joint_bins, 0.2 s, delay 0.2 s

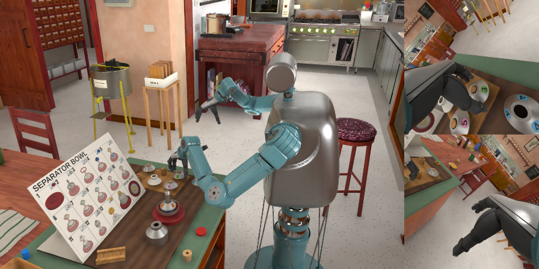R joints 63 43 -34 128 47 -109 52, 486 -220 1011, 0 0 -100, 100 0 0, 96, tips 15 -12 123, 21 106 124, 4 106 125. L joints 51 20 -44 101 32 -80 19, 549 67 860, 0 0 -100, -87 50 0, 73, tips 15 -3 125, 21 -91 126, 4 -91 126. Torso joints 261. Base. Camera 54 1303 1697, 26 -86 -44, -96 -29 -1

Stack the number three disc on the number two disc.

128 128 128 128 128 128 128 255 128 128 128 128 128 128 128 128 128 128 128 128 128 128 129 128 193 128 128 128 128 128 128 128 128 128 128 128 128 128
